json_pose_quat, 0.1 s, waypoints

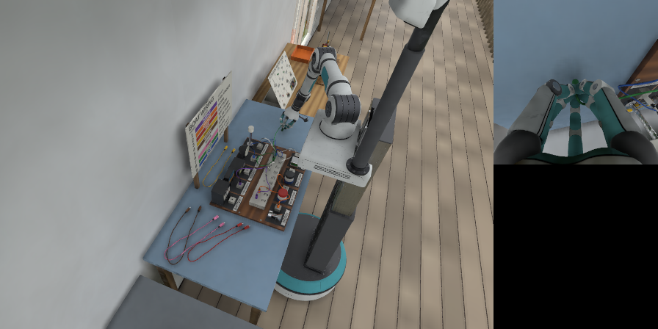R 370 -443 848, 28 21 -94, 75 56 35, 1, tips 0 -8 144, 9 -3 144, 6 7 145, -6 7 145, -8 -2 144. Base. Camera 84 1070 2196, 22 -62 -76, -93 -38 4
{"arm": {"position": [0.370, -0.443, 0.848], "rotation": [0.081, 0.442, 0.879, 0.161], "gripper": 0.001, "thumb": [0.000, -0.008, 0.144], "index": [0.009, -0.003, 0.144], "middle": [0.006, 0.007, 0.145], "ring": [-0.006, 0.007, 0.145], "little": [-0.008, -0.002, 0.144]}, "base": [0.000, 0.000, 0.000]}

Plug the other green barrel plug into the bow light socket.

{"arm": {"position": [0.370, -0.442, 0.871], "rotation": [0.034, 0.449, 0.891, 0.064], "gripper": 0.007, "thumb": [0.000, 0.006, 0.135], "index": [-0.012, 0.004, 0.128], "middle": [-0.008, -0.011, 0.128], "ring": [0.008, -0.011, 0.128], "little": [0.014, 0.005, 0.128]}}
